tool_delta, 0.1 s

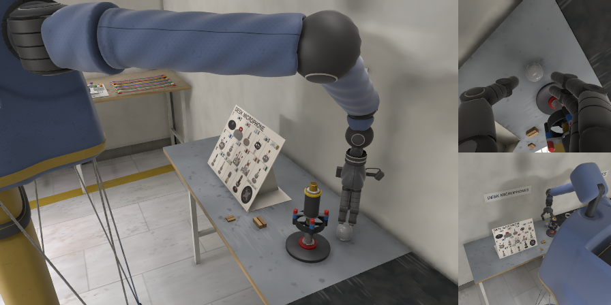R 358 693 936, -1 100 -2, -31 -3 -95, 60, tips 0 -42 176, 15 40 178, -15 41 178. Base. Camera 797, -1 45 89, 100 3 0

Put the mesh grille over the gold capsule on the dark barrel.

R500501509501500499499t500500500i500500500m500500500 B500500500
